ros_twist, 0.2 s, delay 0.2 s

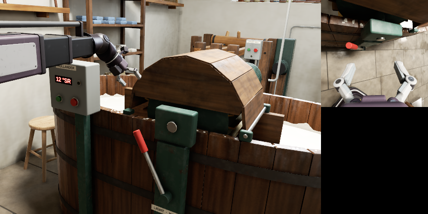R 559 602 1069, 65 7 -75, 62 -62 48, 70. Camera 340 -489 1310, 28 91 -29, 96 -28 5

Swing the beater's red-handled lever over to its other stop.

twist: {linear: {x: 0.001, y: -0.002, z: -0.098}, angular: {x: -0.02, y: 0.01, z: 0.00}}
gripper: {position: 0.070}
